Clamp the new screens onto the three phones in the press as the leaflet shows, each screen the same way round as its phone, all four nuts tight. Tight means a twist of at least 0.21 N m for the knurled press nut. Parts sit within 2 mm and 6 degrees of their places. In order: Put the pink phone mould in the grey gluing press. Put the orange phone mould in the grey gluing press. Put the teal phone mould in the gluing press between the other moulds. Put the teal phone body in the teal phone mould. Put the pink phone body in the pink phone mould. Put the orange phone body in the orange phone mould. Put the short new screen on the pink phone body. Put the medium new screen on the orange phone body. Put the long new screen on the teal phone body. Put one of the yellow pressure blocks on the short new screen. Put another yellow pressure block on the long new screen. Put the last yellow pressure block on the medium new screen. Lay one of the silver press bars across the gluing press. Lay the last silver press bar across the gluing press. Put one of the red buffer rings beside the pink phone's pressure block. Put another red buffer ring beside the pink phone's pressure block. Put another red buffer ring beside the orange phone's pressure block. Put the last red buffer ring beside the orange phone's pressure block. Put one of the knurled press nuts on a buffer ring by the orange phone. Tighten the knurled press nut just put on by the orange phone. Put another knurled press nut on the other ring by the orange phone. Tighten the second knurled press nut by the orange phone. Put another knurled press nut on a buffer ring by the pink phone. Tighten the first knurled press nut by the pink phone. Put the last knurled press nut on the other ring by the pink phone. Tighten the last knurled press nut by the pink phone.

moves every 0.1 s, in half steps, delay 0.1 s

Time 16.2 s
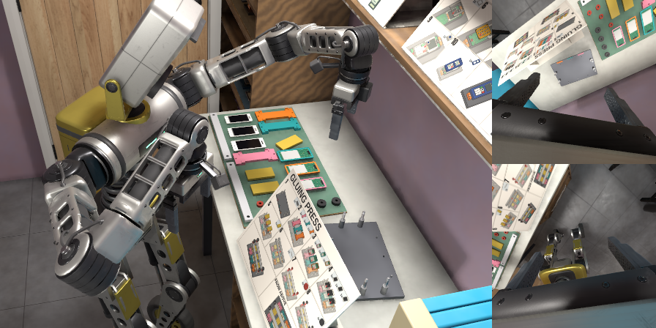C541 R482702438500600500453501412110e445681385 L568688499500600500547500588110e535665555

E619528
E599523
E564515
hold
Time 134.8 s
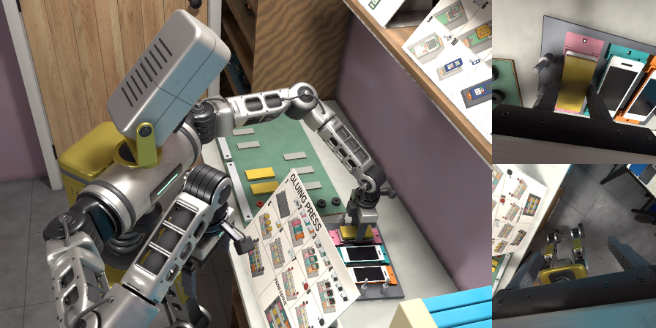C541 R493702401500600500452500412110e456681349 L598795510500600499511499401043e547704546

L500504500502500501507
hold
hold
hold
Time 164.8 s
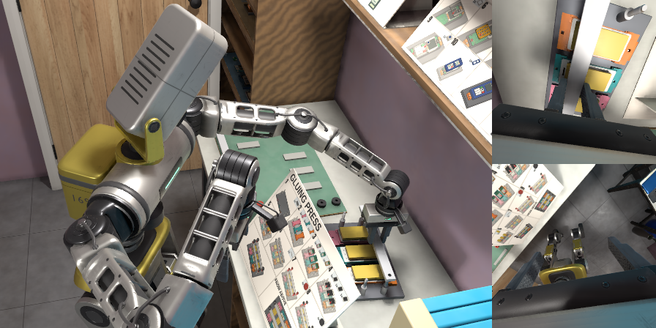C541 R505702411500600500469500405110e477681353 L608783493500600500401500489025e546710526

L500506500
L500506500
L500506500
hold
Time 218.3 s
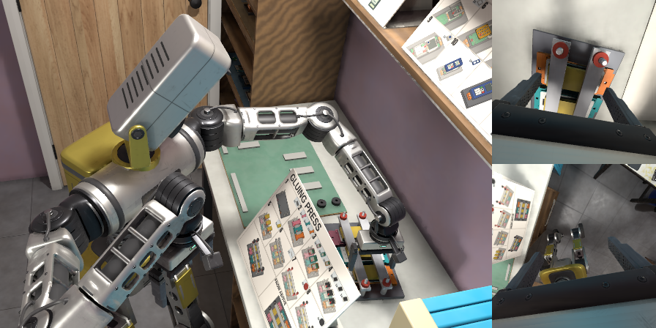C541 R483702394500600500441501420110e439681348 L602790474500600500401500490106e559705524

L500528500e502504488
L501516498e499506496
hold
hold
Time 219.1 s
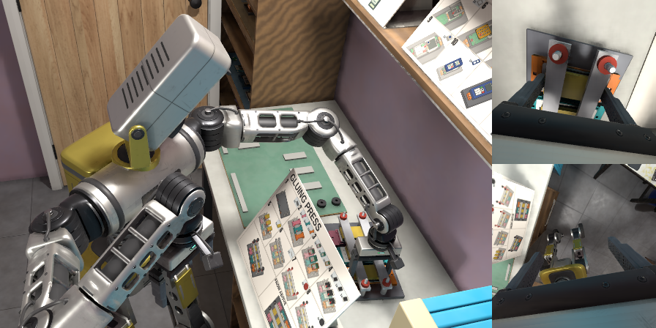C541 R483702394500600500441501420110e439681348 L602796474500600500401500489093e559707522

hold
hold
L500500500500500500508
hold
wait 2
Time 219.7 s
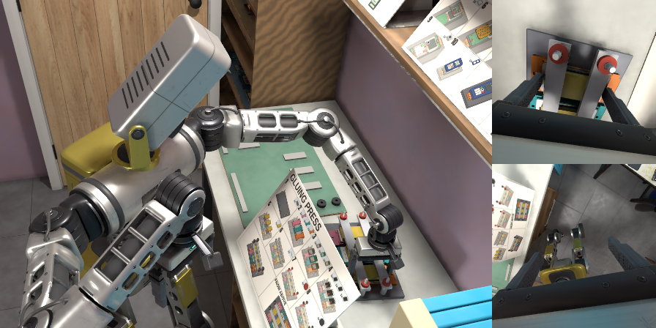C541 R483702394500600500441501420110e439681348 L602796474500600500401500490102e559707522

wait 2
L500478500
L500454500500498500460
L500428500500492500460
L496412505500484500460
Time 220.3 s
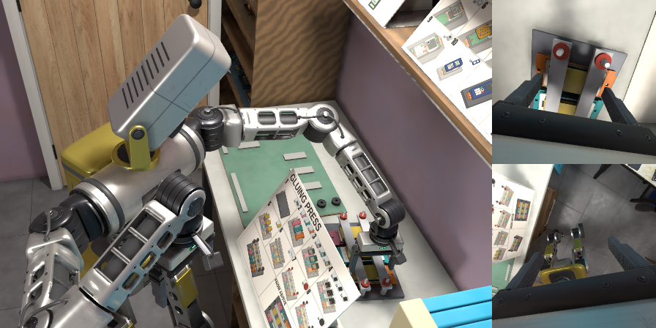C541 R483702394500600500441501420110e439681348 L602789474500600500401500488084e559705524

L489396522500470500470
L475392542499456502500
L461408571499448502500
L448434594502446501500
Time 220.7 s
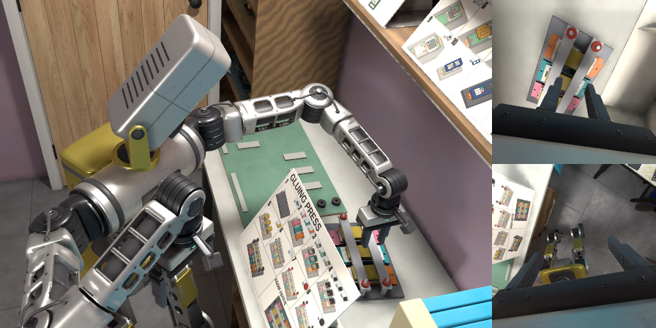C541 R483703394500600500441501420110e439681348 L598767480500600499407500464039e556697534

L441458607502448501500
L437476612499448502500
L436492616499446502500
L436504618501446503500
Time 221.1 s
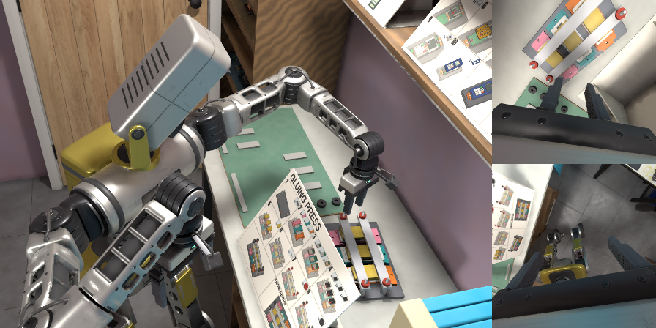C541 R483703394500600501441501420110e439681348 L585759503501600499428500431039e542698557

L436516616501448503500e398548573
L437532612501448503500e396552560
L443556601502448501500e398546546
L449574589502446501500
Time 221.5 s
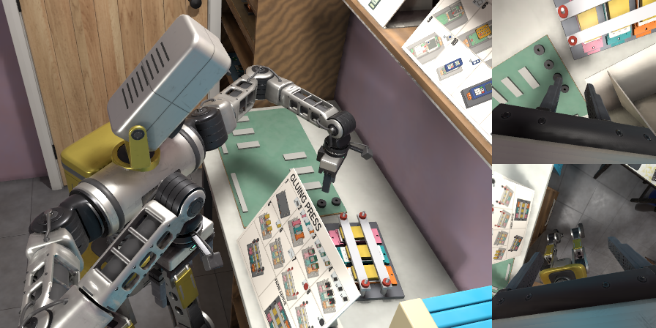C541 R483702394500600500441501420110e439681348 L572763527500600499460500408039e520708573

L461586567499448502500
L477590545500448500500e463512509
L487584525502448501500e487512502
L494572511500450500500
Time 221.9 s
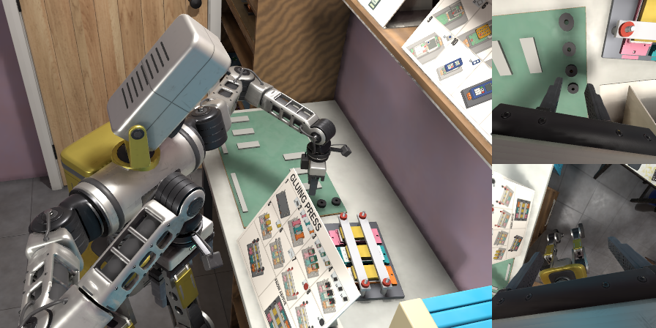C541 R483702394500600500441501420110e439681348 L565782540500600500499500400039e506713578

L499554504500460500500
L499538502500474500500
L499520502500486500500e509492499
L500506500
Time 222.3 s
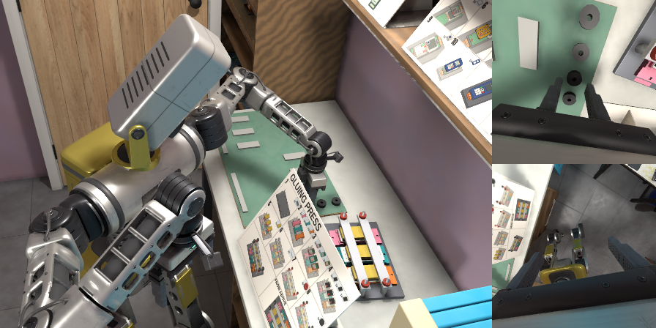C541 R483702394500600500441501420110e439681348 L565793541500600500524500403039e507714578

hold
hold
L500512500e509492499
L498526499e520482496
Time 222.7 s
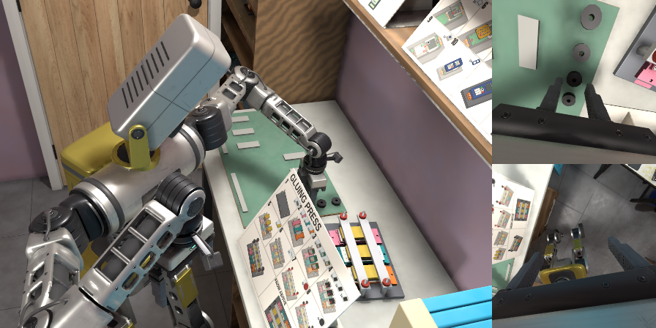C541 R483703394500600500441501420110e439681348 L565793541500600500525500403039e508713578

L498534499e527476494
L500532500e530478491
L500526500e526484492
L500518500e516488495
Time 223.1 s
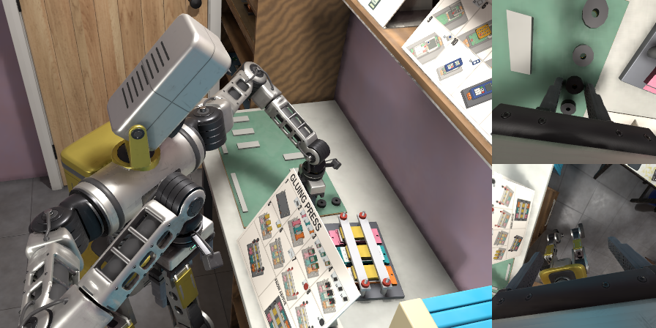C541 R483702394500600500441501420110e439681348 L564800541500600500525500403039e513708576

L500508500
hold
L500500500
L500500500500500500480
hold
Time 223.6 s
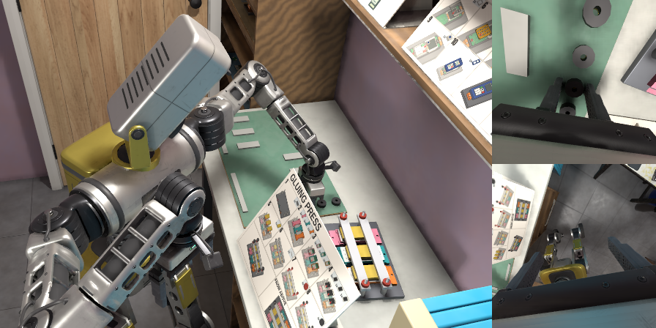C541 R483702394500600500441501420110e439681348 L564802541500600500525500403039e515707576

hold
hold
hold
hold
L500480500
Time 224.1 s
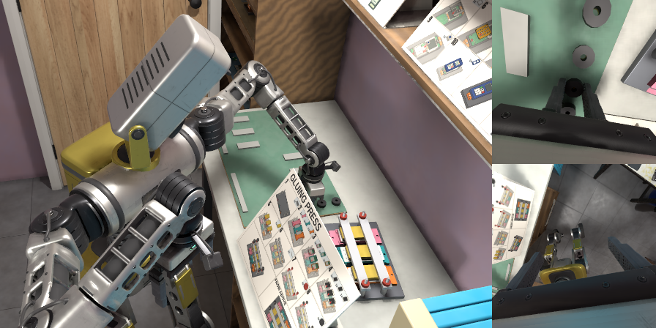C541 R483702394500600500441500420110e439681348 L564802541500600500525500403029e515707576

L501458498e485486508
L502434494e478488509
L506422481
L519422449
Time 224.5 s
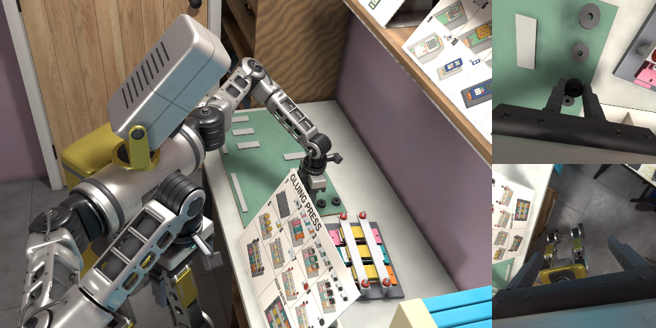C541 R483703394500600500441500420110e439681348 L565791540500600500525500403029e512705577

L532434418
L542454394
L547472385
L548484381
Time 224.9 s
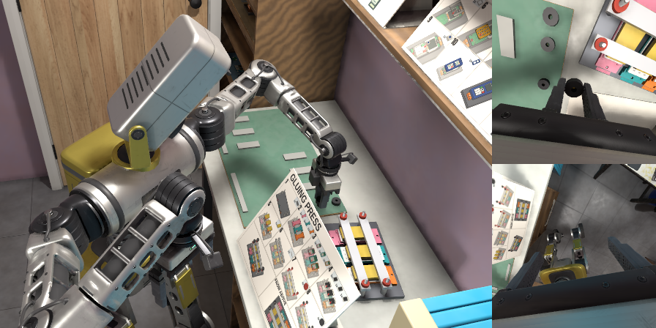C541 R483702394500600500441500420110e439681348 L572779522500600500525500403029e521704573

L546494380
L546498382e592486413
L546500382e582486405
L546500382e571488395
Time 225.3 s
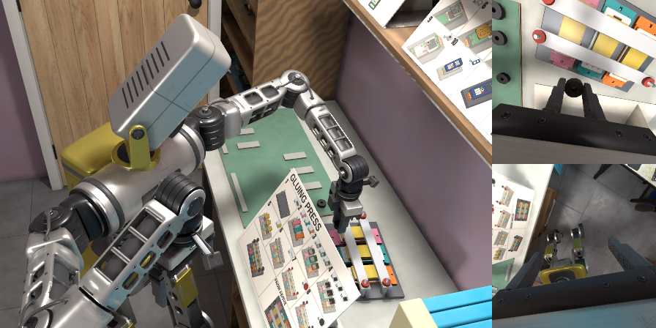C541 R483702394500600500441500420110e439681348 L582777496500600500525500403029e542702556

L544504386e560490396
L542504394e549498396
L535506406
L530512423
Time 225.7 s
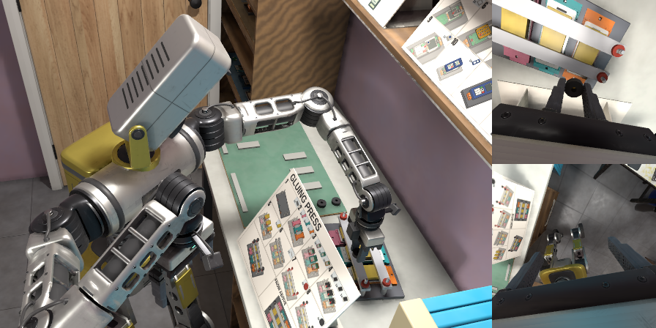C541 R483702394500600500441500420110e439681348 L591778472499600500525500403029e556700534

L525516439
L515522461
L506524483
L503516497
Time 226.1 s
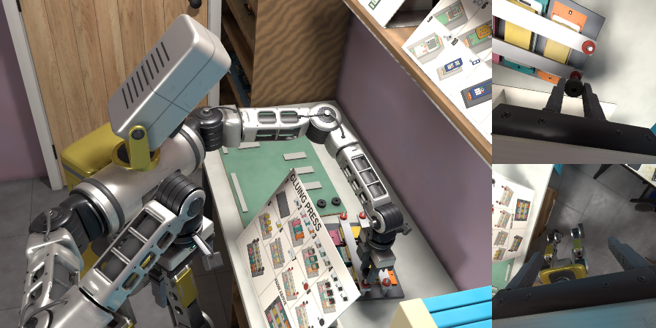C541 R483702394500600500441500420110e439681348 L595782461500600500525500403029e560702519

hold
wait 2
L500500500
L500502500
L501506498
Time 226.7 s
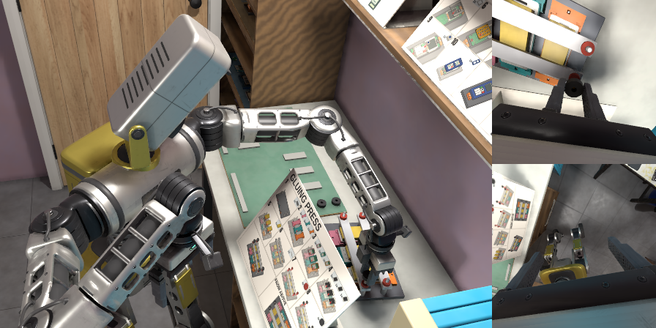C541 R483702394500600500441500420110e439681348 L596784461500600500525500403029e560703518

L501508498
L500506500
L499506502
hold
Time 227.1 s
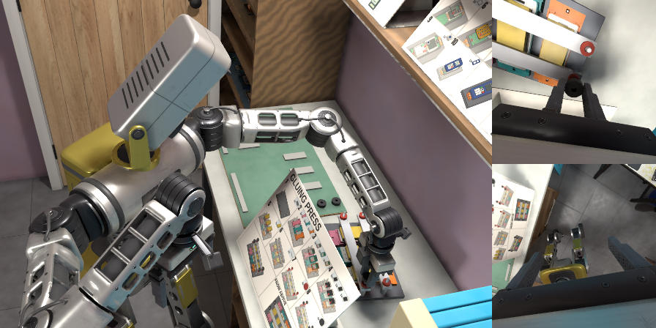C541 R483702394500600500441501420110e439681348 L596785460500600500525500403029e560704518

hold
hold
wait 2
L500504500
L500506500
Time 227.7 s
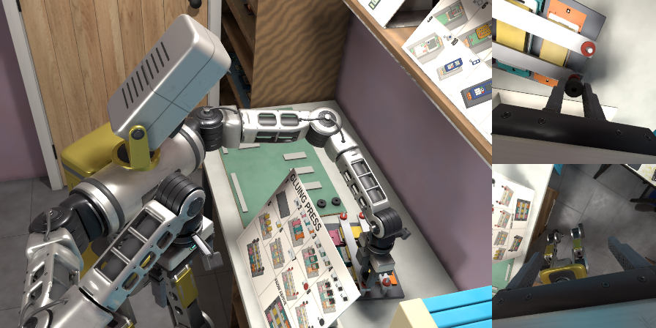C541 R483702394500600500441501420110e439681348 L596785461500600500525500403029e560704518

L500508500
L500506500501508498505
L500504500501544498500
L500502500500582500500
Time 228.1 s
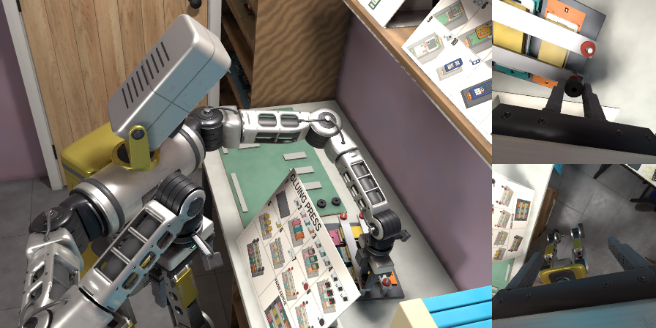C541 R483702394500600500441501420110e439681348 L596787461500600500519500402029e560705518

L500500500500600500500
L500500500500604500500
L500500500500606500500
L500498500500606500500e500496500
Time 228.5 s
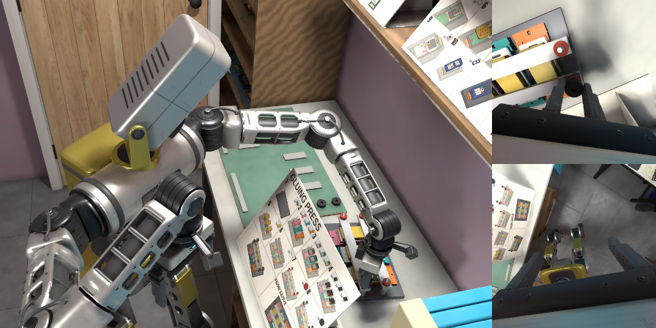C541 R483702394500600500441500420110e439681348 L596787461500600500449500414029e560706518

L500498500500604500500
L501498498500604500500
L501498498500606500500
L500498500500606500500
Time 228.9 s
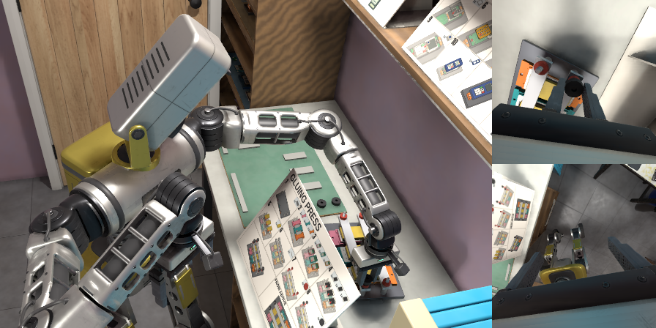C541 R483702394500600500441500420110e439681348 L596787461500600500403500475029e560706518

L500498500500604500500
L498498499500590500510
L498498499500516500507e500494500
L500500500500436500500
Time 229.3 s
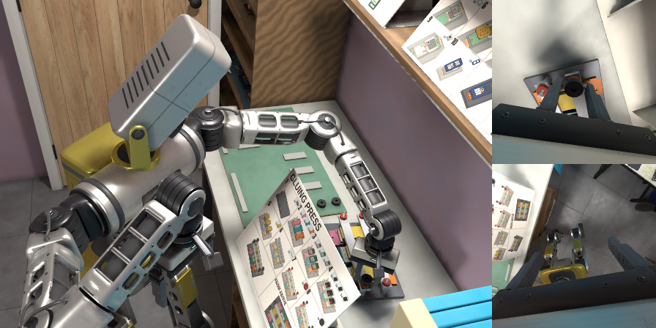C541 R483702394500600500441500420110e439681348 L596787460500600500408500540038e560707518

L501500498500396500500
L500502500500386500500
L499500502500386500500
L499500502500388500500e500492500
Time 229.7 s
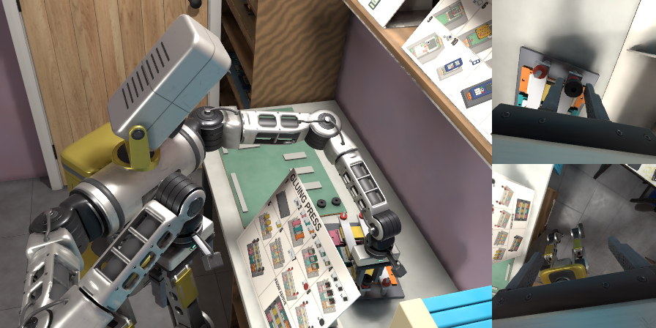C541 R483702394500600500441500420110e439681348 L596787460500600500406500467036e560706518

L500500500500388500500
L501500498500388500500
L500500500500386500500
L500500500500386500500
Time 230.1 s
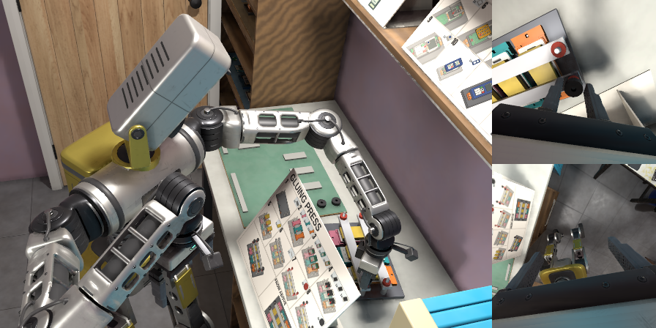C541 R483703394500600500441501420110e439681348 L596787460500600500461500408036e560705518

L500500500500388500500
L500500500500388500500e501494496
L500500500500388500500
L500500500500388500500
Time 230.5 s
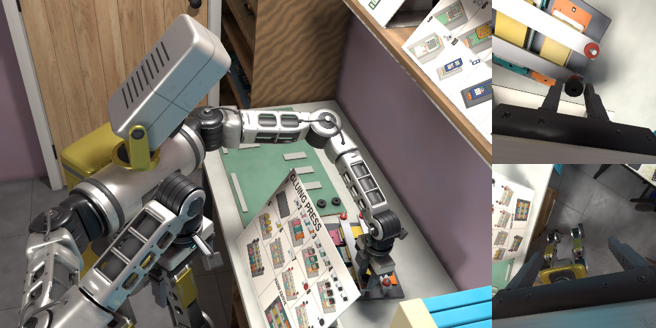C541 R483703394500600500440500420110e439681348 L596787461500600500543500410036e560705517

L500500500500388500500
L500500500500388500500
L500500500500386500500e502494494
L499500502500394500500
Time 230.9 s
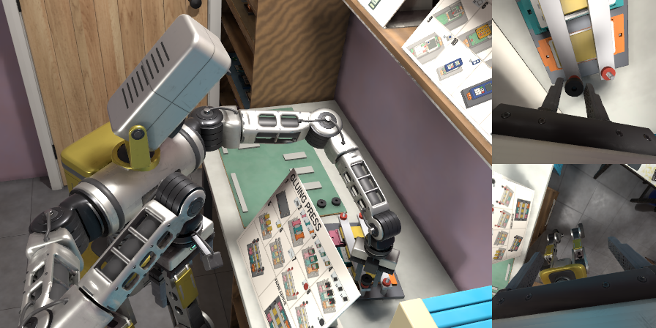C541 R483702394500600500441500420110e439681348 L596787460500600500596500471036e560705517

L500500500500434500500
L500500500499476502500
L500500500
hold
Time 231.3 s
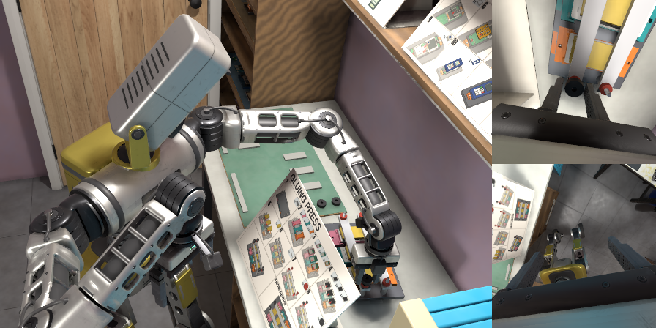C541 R483702394500600500441500420110e439681348 L596787460500600500599500511036e560704517

hold
hold
L500500500500546500489
L500500500500594500500
L500500500500612500500
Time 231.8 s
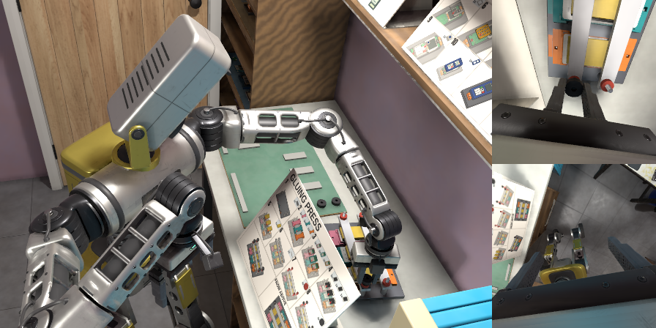C541 R483702394500600500441500420110e439681348 L596787461500600500599500488027e560704517

L500500500500612500500
L500500500500612500500
L500500500500612500500e501496498
L500500500500614500500
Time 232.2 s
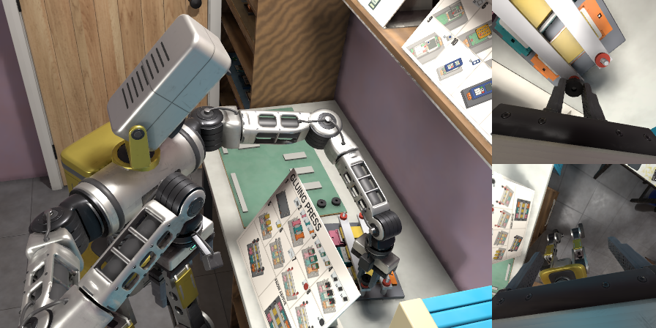C541 R483702394500600500441500420110e439681348 L596787461500600500558500419027e560705517

L500500500500614500500
L500500500500612500500
L500500500500612500500
L500500500500612500500
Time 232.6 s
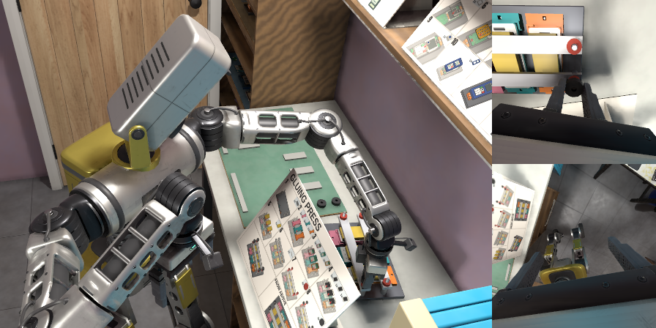C541 R483702394500600500441500420110e439681348 L596787461500600500478500402027e560705517

L500500500500612500500
L500500500500614500500e500496500
L500500500500614500500
L500500500500612500500
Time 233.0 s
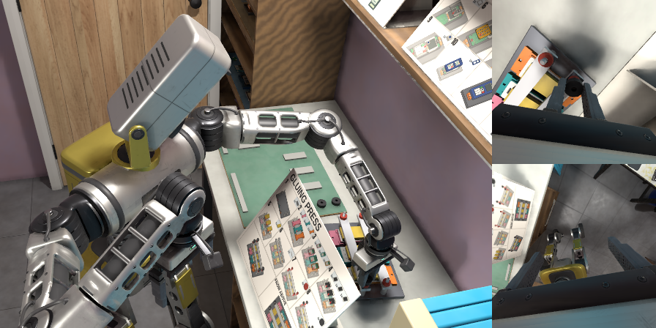C541 R483702394500600500441500420110e439681348 L596787461500600500413500451027e560706518

L500500500500612500500
L500500500500614500500
L498500499499598502509
L498500499500520500500
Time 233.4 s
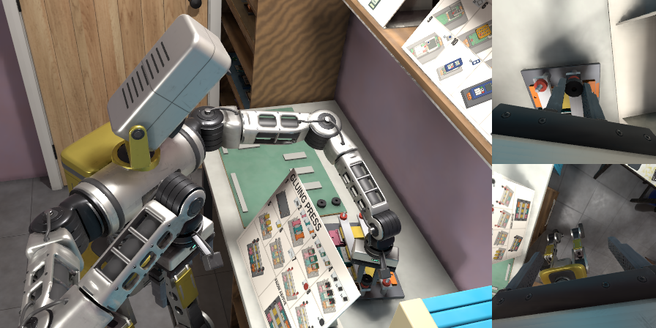C541 R483702394500600500441500420110e439681348 L596787461500600500405500531027e560706518

L501500498500436500500
L502498501500396500500e501492498
L500500500500388500500
L500500500500386500500
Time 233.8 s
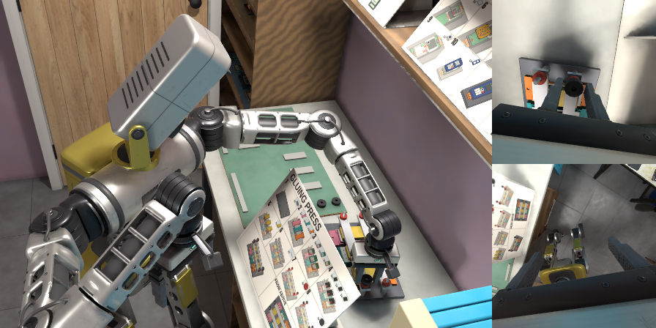C541 R483702394500600500441500420110e439681348 L596787461500600500401500487036e560706518

L500500500500386500500
L500500500500388500500
L500500500500388500500
L500500500500388500500e501492496
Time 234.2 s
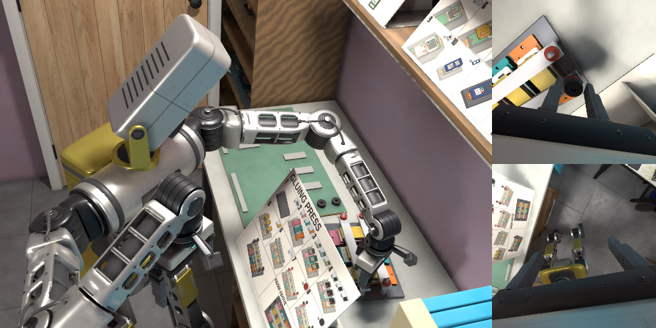C541 R483702394500600500441500420110e439681348 L596787460500600500443500418036e560706518

L500500500500388500500
L500500500500388500500
L500500500500386500500
L500500500500386500500
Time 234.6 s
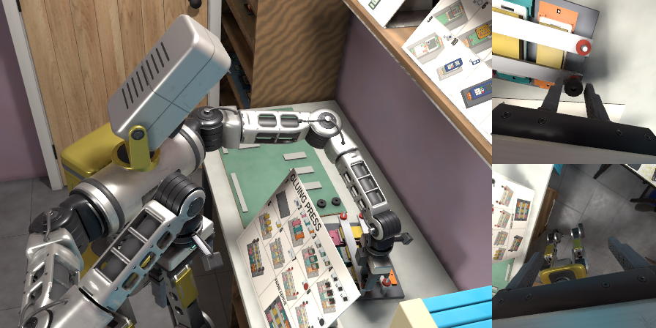C541 R483702394500600500441500420110e439681348 L596787460500600500523500403036e560705517

L500500500500388500500
L500500500500388500500
L500500500500388500500e502492494
L500500500500388500500
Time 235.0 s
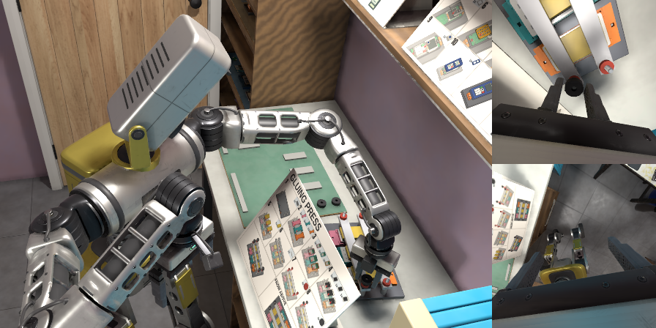C541 R483702394500600500441500420110e439681348 L596787461500600500588500452036e560705517

L500498500500394500500
L499500502500434500500
L500500500500476500500
hold
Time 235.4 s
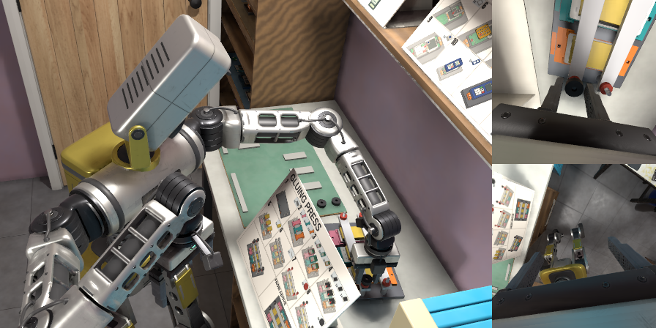C541 R483702394500600500441500420110e439681348 L596787461500600500599500510036e560704517

hold
L500500500500548500488
L500500500500594500500
L499500502502610501500
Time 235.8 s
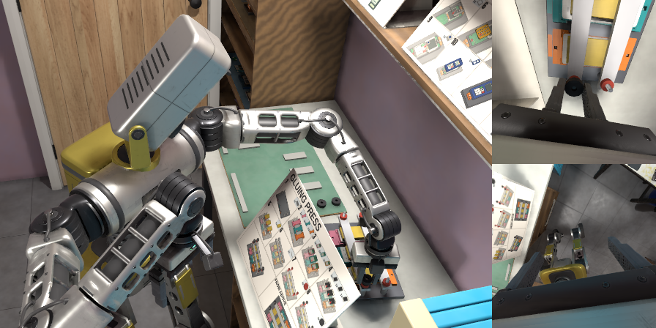C541 R483702394500600500441500420110e439681348 L596787460500600500599500488029e560704517

L500500500500612500500
L500500500500612500500
L500500500500612500500e501496498
L500500500500614500500
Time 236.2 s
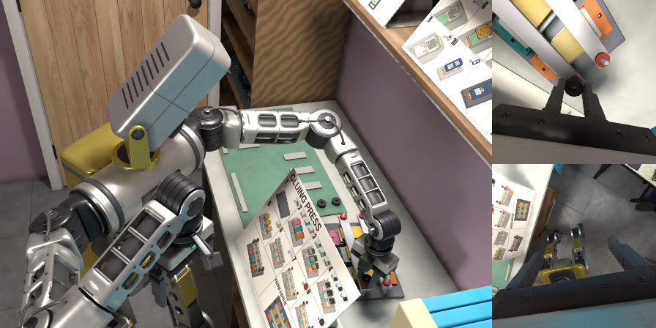C541 R483702394500600500441500420110e439681348 L596787460500600500558500419029e560705517

L500500500500614500500
L500500500500612500500
L500500500500612500500
L500500500500612500500
